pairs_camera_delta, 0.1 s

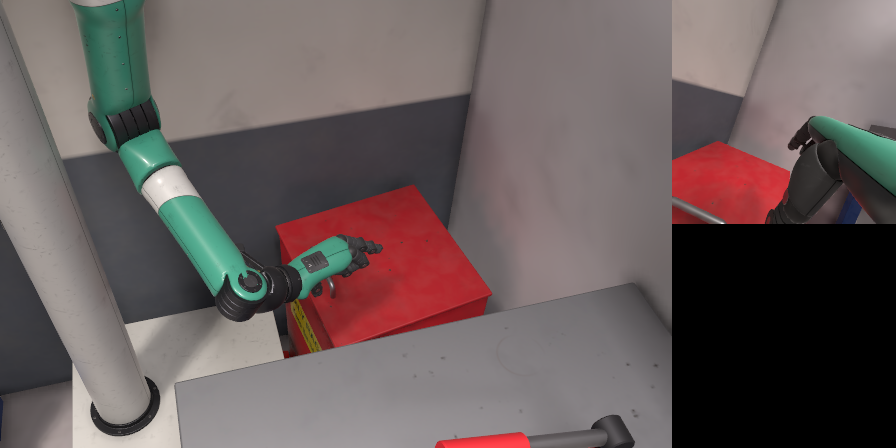R 19 86 1334, 35 26 90, 80 -58 -14, 85, tips 21 -13 152, 21 129 153, 9 54 93. Camera 1765, 0 -68 -73

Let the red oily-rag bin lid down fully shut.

done
